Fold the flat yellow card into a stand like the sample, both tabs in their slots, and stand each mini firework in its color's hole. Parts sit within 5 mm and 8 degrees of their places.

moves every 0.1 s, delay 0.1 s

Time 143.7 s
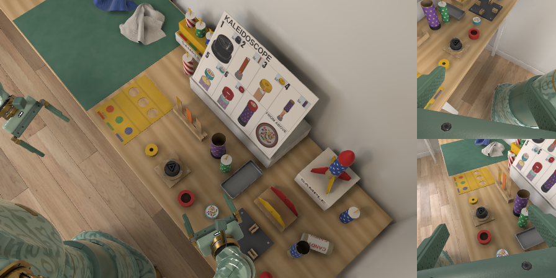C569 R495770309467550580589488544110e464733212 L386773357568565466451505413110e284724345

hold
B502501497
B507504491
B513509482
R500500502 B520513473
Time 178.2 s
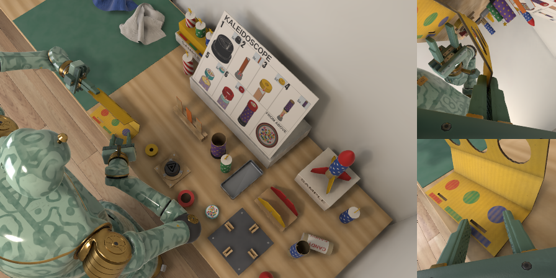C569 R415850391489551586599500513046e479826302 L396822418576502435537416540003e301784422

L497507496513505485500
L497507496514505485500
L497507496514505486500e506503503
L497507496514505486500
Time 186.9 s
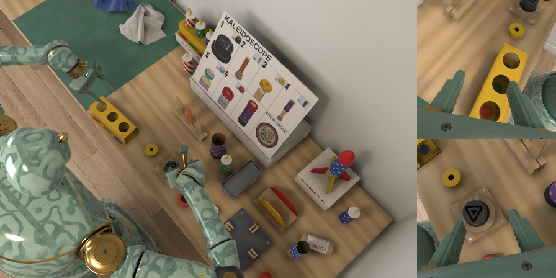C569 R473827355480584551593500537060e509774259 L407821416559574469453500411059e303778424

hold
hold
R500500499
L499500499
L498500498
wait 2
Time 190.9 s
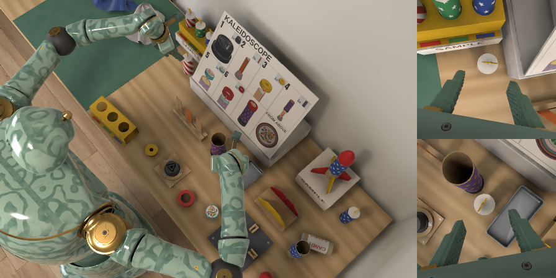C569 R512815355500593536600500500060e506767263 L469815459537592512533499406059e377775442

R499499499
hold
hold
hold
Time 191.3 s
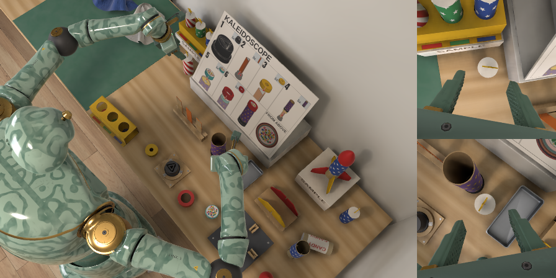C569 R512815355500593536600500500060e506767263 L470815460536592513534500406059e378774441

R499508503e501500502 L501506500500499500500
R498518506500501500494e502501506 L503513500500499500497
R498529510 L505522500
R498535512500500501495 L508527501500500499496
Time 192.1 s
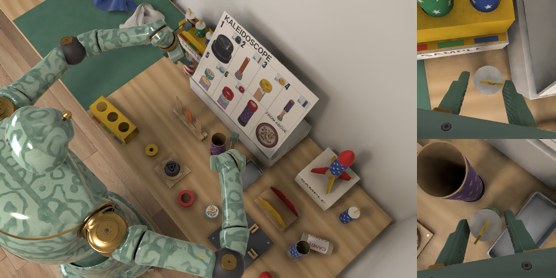C569 R511835362499593535600501500049e509773271 L475833461536592513534500406047e385783437

R499506502 L505513502
R499503500500500500495 L503508501500500499486
L501503500
R500499500501500500495 L500503500
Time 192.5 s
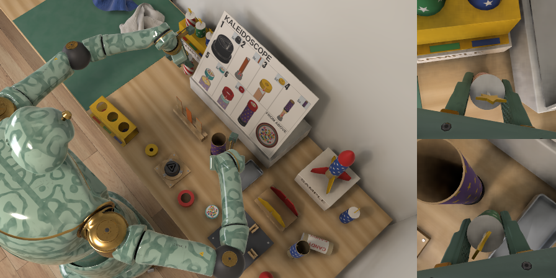C569 R511837362500594535600500500039e509773272 L477837462537592513534500406037e386785435

hold
R500497500500500500500
R500493500 L500502500
R500487501500500500496 L500501500
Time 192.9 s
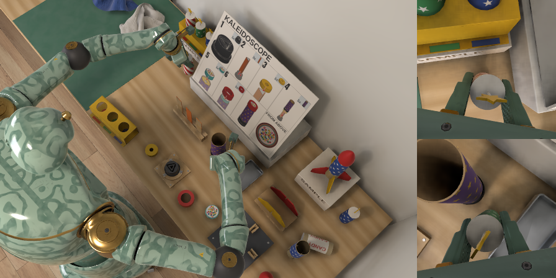C569 R511836362500593536600500500037e509773271 L477837462537592513534500406037e386785435

R500476500 L500498500
R500464500 L500493500
R500453500 L500485499
R500447500e500479501 L499480499
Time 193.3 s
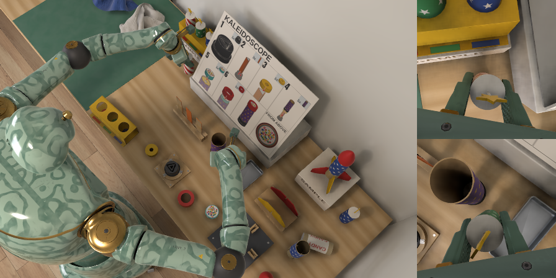C569 R511822362500593536600500500037e509769270 L477834462537592513534500406037e386783435

R500443500e500477503 L499482499
R500443500e499476503 L499487500
R499443500 L499493500
R496445501
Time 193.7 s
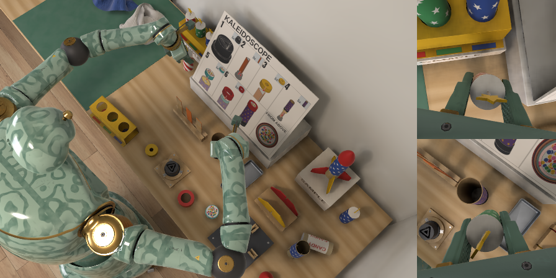C569 R511798362500593536600500500037e508759271 L477828462537592513534500406037e386780436

R487457504
R477469509
R463484513
R452494515
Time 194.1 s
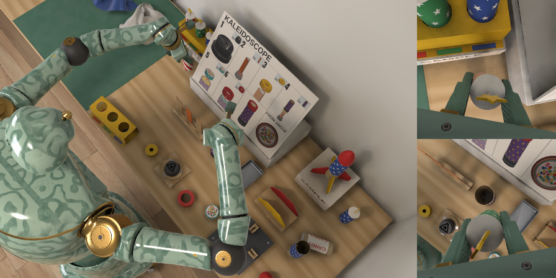C569 R502785366500593536600500500037e508752276 L477829462537592513534500406037e386780436

R447500517500499500500
R445502518e499485527
R445503518e497482530
R445503518
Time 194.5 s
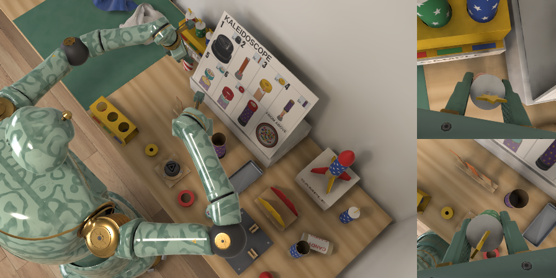C569 R479786373500593536600500501037e507746288 L477829462537592513534500406037e386780436

R445502517500499500500
R445502517
R446502518
R446502518501499501500
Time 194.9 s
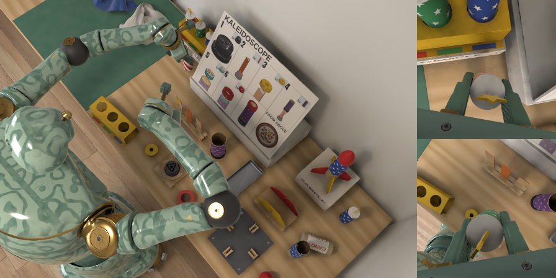C569 R457787380500594535600500501037e503738305 L477829462537592513534500406037e386780436

R445502518e476480544
R445502518
R445502518500499500500
R447504518
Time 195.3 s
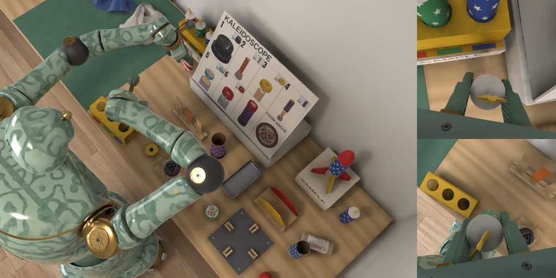C569 R434788387499594535600500502037e491730324 L477829462537592513534500406037e386780436

R453512516
R459521513501499501500
R468534510
R476544508
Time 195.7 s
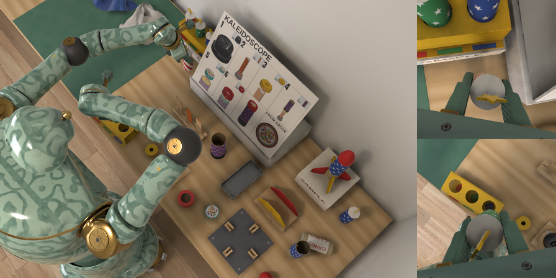C569 R416797393499594535600500503037e479731339 L477829462537592513534500406037e386780436

R481549506
R483547505
R487536504
R492523503
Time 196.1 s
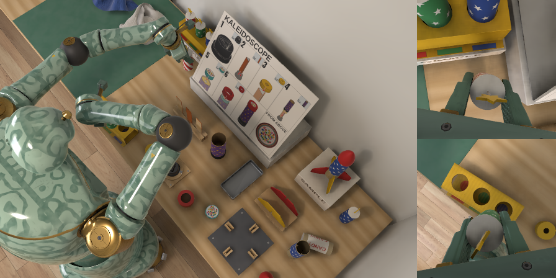C569 R409816395499594535600500503037e473741350 L477829462537592513534500406037e386780436

R496511501
hold
R500500500
hold
R500500501
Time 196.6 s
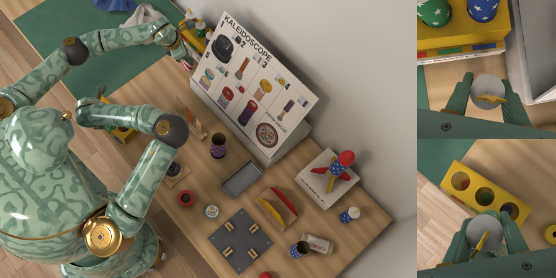C569 R408819396498593536600500503037e472743351 L477829462537592513534500406037e386780436

R499500505
R499502511
R498504519
R498506524
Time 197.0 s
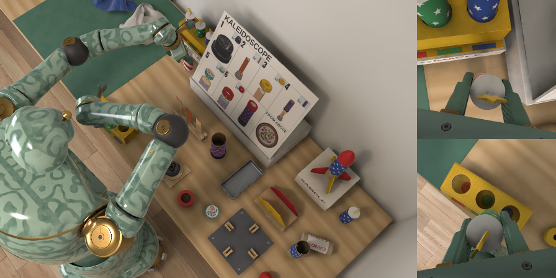C569 R408820399498594535600500503037e471746353 L477829462537592513534500406037e386780436

R498506521
R498507515
R499508507
R500508502
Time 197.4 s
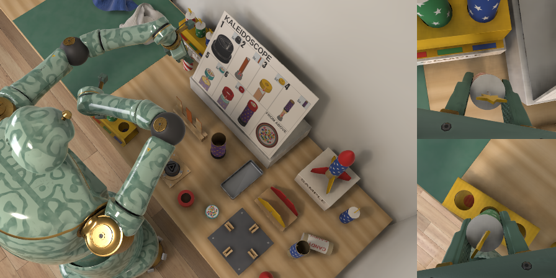C569 R407823407498594535600500503037e469750355 L477829462537592513534500406037e386780436

R500507499
R499505499
hold
hold
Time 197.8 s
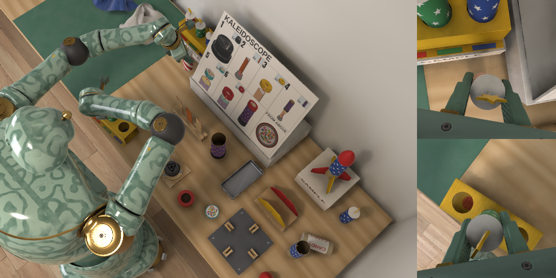C569 R407826407498593536600500503037e469751356 L477829462537592513534500406037e386780436

hold
hold
hold
R500499499
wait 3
R499503499
R499508499
R500515499
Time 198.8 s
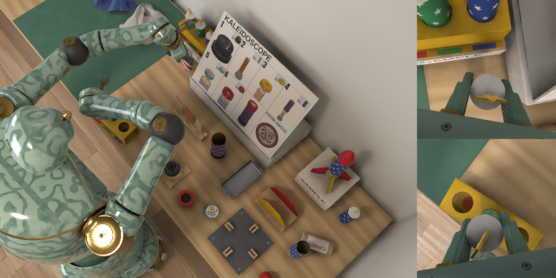C569 R407827407498593536600500503037e468752356 L477829462537592513534500406037e386780436

R500520500500499500510
R500520500
R500517499500500500514
R499511499
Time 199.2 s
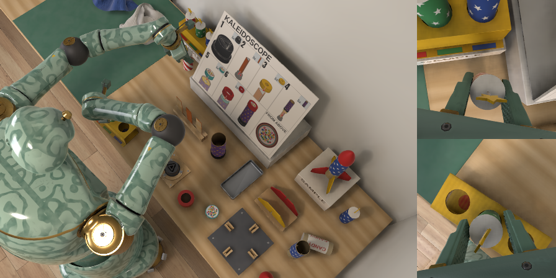C569 R407834407498594535600500504047e468757357 L477829462537592513534500406037e386780436

R499505499
hold
R500499500
R500495499
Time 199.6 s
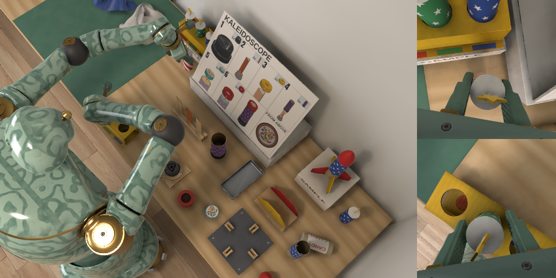C569 R407837407498594535600500504052e468759358 L477829462537592513534500406037e386780436

R500490498
R500481495
R500473492500500500503
R502465488
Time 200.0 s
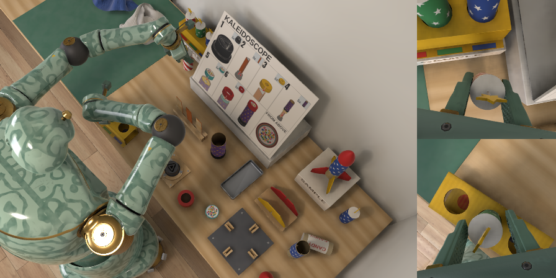C569 R407833406498594535600501504052e469756357 L477829462537592513534500406037e386780436

R504462484500500499504
R511467478
R518476471500500500500
R525487466
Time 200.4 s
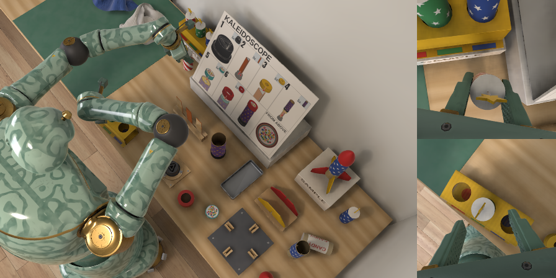C569 R410818400499593536600500504059e473744351 L477829462537592513534499406037e386780436

R528495464
R523499471
R515500480
R508501490
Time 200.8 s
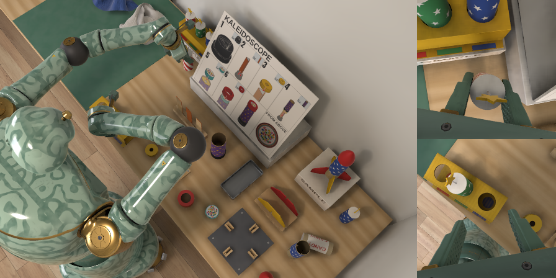C569 R421815386498593536600501504059e485740339 L477829461537592513534500406037e386780436

hold
R500500499
hold
B500499501
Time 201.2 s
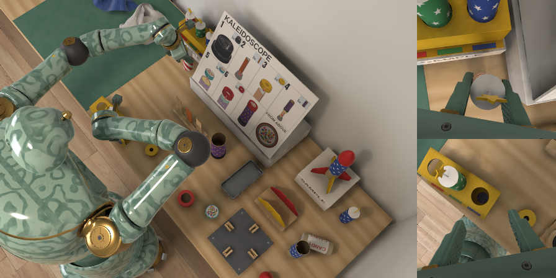C569 R422815384498593536600500504059e486740338 L477829462537592513534500406037e386780436

B498494507
B495483519
B492471532
B490461543
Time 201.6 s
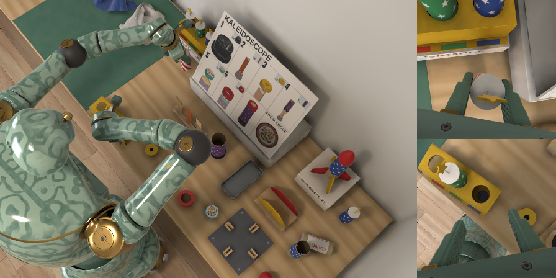C569 R422815381497593535600500509059e488740338 L473829461537592515539499408037e383780431

B488454551
B487451554
B488451554
B489456549
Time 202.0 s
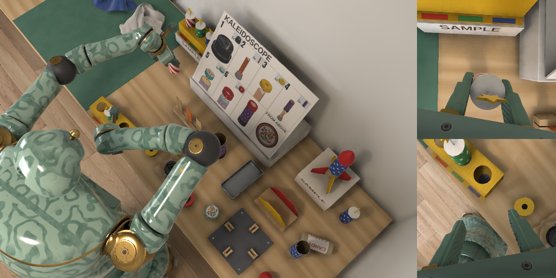C569 R423815370491593535597500524059e494740338 L461828457534592520553500415037e377780414

B491463541
B493474529
B496486515
hold
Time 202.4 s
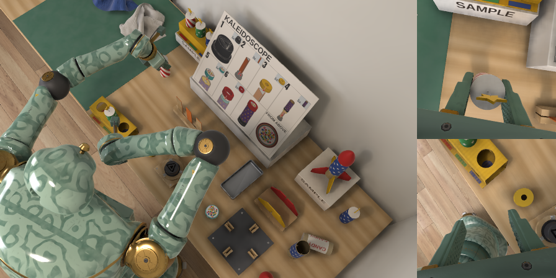C569 R424815365488593534595500533059e498740339 L454829455532592523560500420037e374780405

hold
hold
hold
R501499499 L499498498
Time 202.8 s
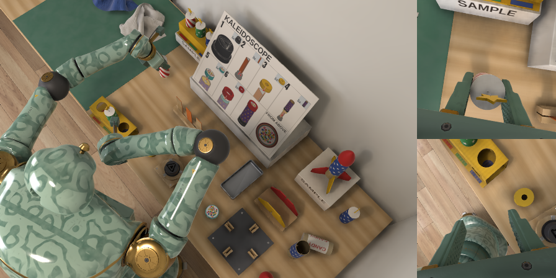C569 R424815365488593534595500533059e498740339 L454829455532592523560500420037e374780404

R507498499500501500500 L494497496500502500500
R517497499500503500500 L487495493500504500500
R531495499500506500500 L477491487500507500500
R543493499500508500500 L468487481500510500500
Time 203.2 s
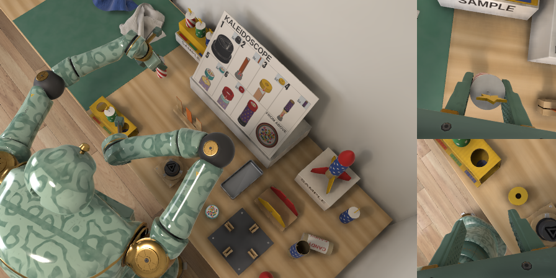C569 R429814365489593534595500530059e501740337 L451827453533592522557500418037e370780405

R551491498500510500500 L462485478500512500500
R554490498500510499500 L458484476499513501500
R555490498500510499500 L457484475499513501500
R556491499500511499500 L456484475499513500500
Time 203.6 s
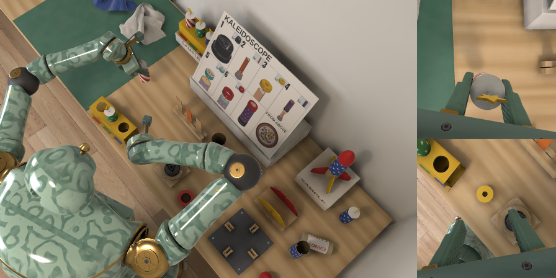C569 R450811365493593536599501517059e517740323 L435821444536592517542500409037e350779407

R556491499500511500500 L456487474499514500500
R556491498499510500500 L455491474499514501500
R557490498499510499500 L455496474500514501500
R557490499500511499500 L455499474500514501500
